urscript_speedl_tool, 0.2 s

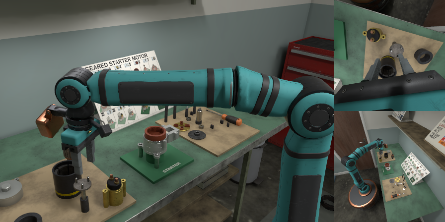R -207 499 682, 0 100 1, -33 1 -95, 50. Base. Camera 654, 2 44 90, 100 -4 0

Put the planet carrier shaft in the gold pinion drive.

speedl(in_tool([-0.026, 0.066, 0.007, 0.00, 0.00, 0.00]), a=5)
rq_move(139)
set_base([0.000, 0.000, 0.00])
